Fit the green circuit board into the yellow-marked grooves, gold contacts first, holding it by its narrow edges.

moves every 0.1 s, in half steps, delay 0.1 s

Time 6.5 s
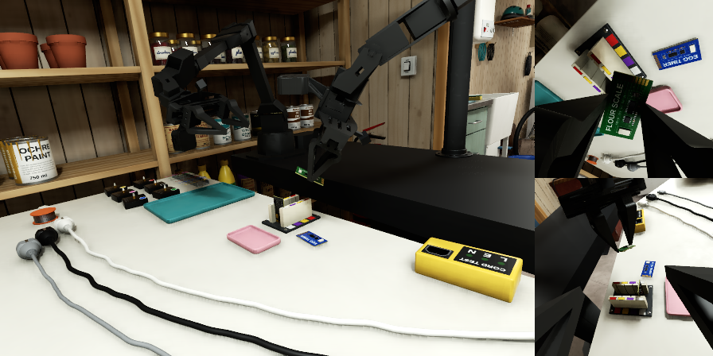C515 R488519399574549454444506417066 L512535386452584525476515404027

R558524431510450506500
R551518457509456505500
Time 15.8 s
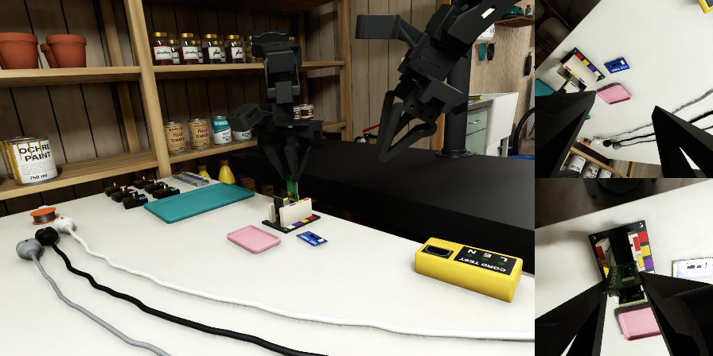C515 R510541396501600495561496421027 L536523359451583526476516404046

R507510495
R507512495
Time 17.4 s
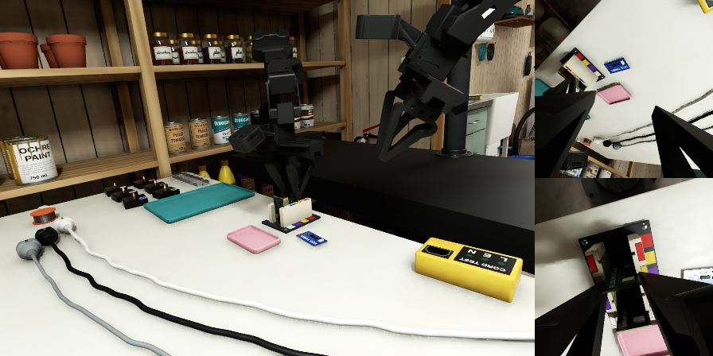C515 R510550395501600494561495421032 L537523359451583526476516404046

R507492495496500499500
R504466496493500499500
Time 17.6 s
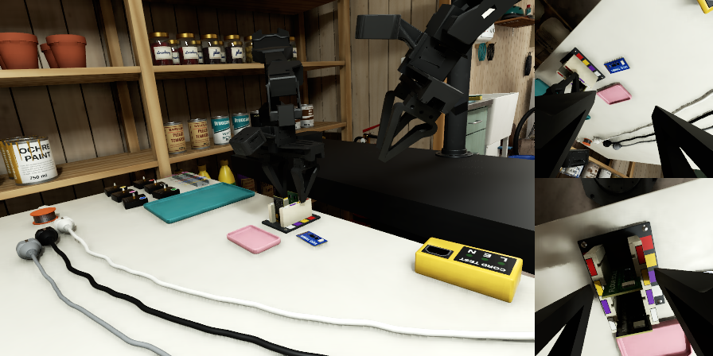C515 R511551396501600495561495421050 L537523359451583526476516404046

R504422496490500499500
R500382508
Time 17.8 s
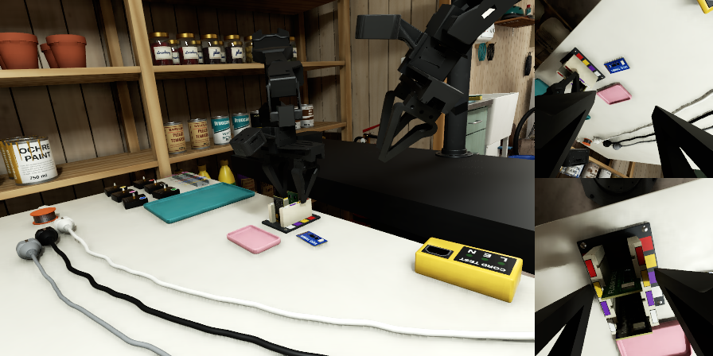C515 R511551396501600495561495421050 L537523359451583526476516404046

R498356536
R495360560
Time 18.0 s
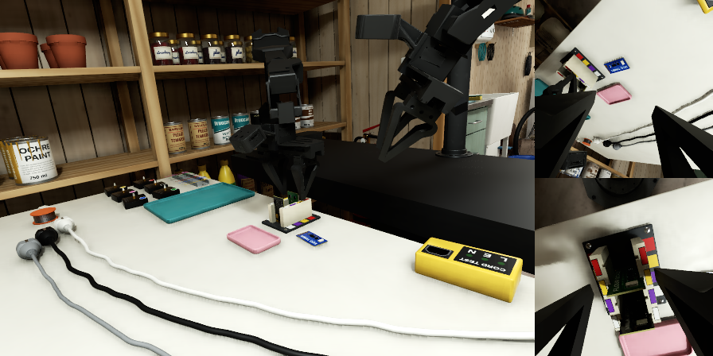C515 R511548397501600495561496421050 L537523359451583526476516404046

R492388578
R493418568
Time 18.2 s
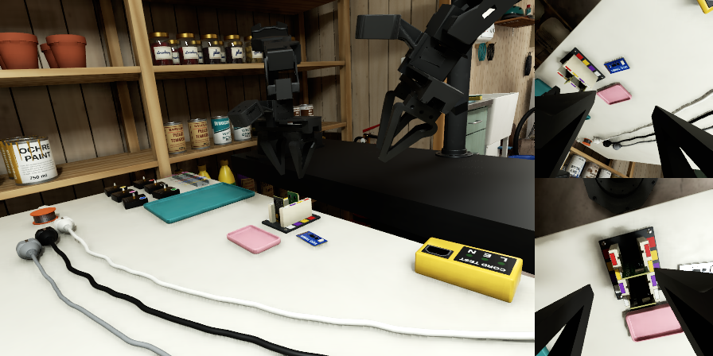C515 R511536402501600493561494421050 L537523359451583526476516404046

R494442543
hold
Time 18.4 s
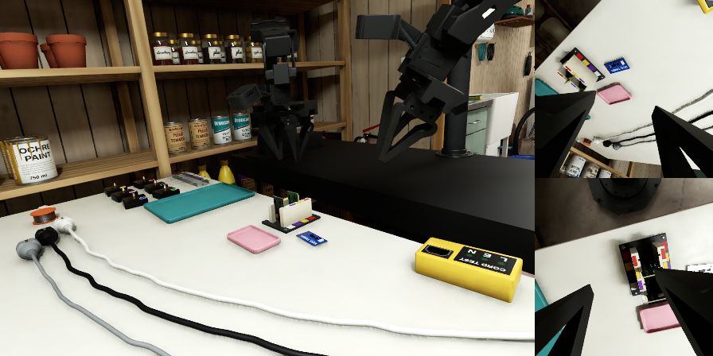C515 R510532409501600494561494421050 L537523359451583526476516404046

hold
hold
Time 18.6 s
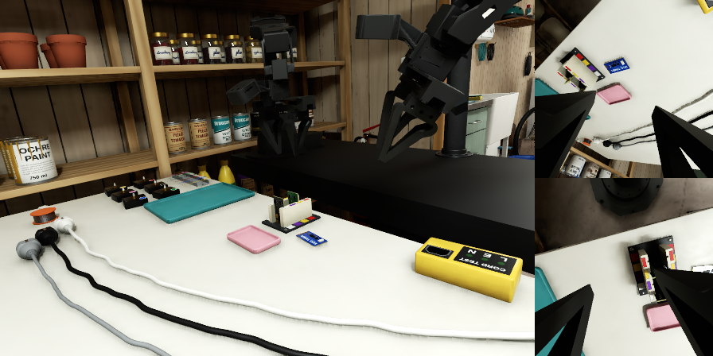C515 R510531410501600494561495421050 L537523359451583526476516404046

R497468497
hold
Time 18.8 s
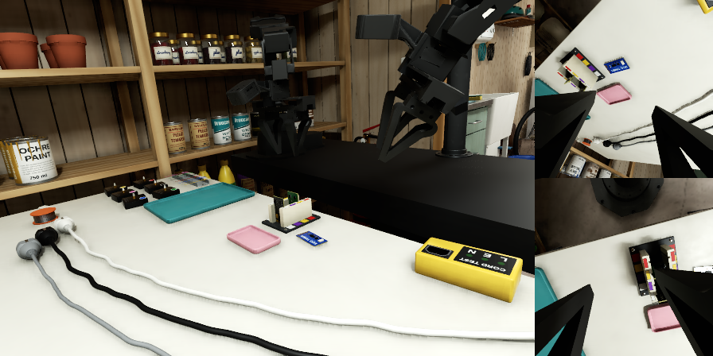C515 R510531410501600494561495421050 L537523359451583526476516404046

hold
hold
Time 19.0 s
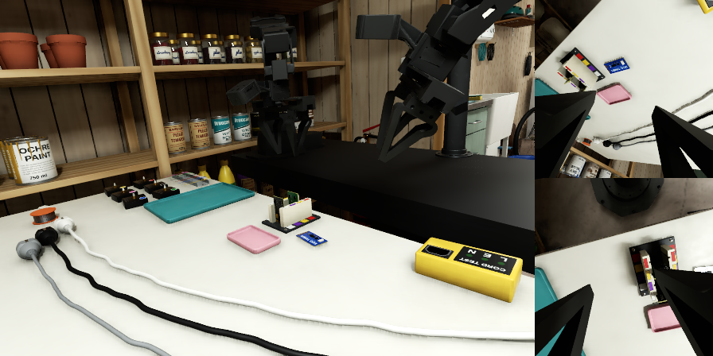C515 R510531410501600494561495421050 L537523359451583526476516404046

hold
hold
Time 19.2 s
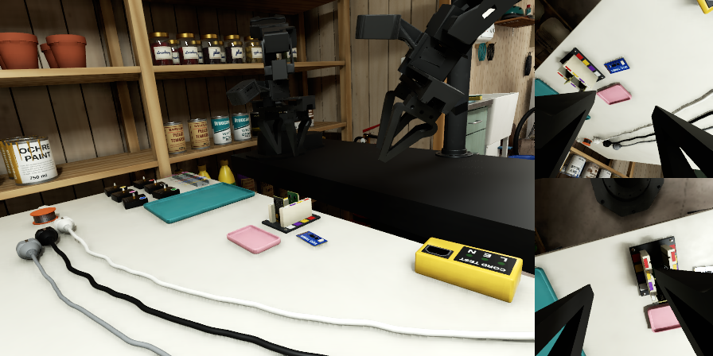C515 R510531410501600494561495421050 L537523359451583526476516404046

hold
hold
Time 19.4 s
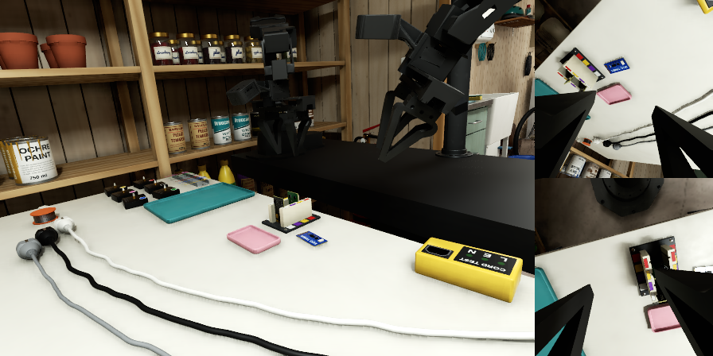C515 R510531410501600494561495421050 L537523359451583526476516404046

done
